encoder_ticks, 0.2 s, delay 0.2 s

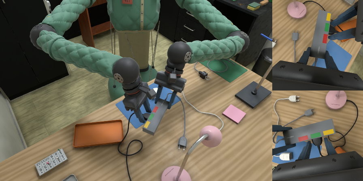R joints 85 23 -78 78 -95 77 -6, 953 21 120, 19 31 -93, 86 -51 1, 43. L joints 71 36 -61 100 -117 82 26, 896 99 117, 43 -25 -86, -50 -87 0, 45. Torso joints 534. Camera 1399 -25 749, -67 2 -74, 3 100 0
3019,2313,1161,2939,966,2926,1985,43,2854,2454,1354,3180,716,2979,2345,45,534

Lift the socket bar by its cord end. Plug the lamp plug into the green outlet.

3023,2320,1162,2947,968,2932,1987,50,2855,2455,1352,3182,711,2979,2343,35,534
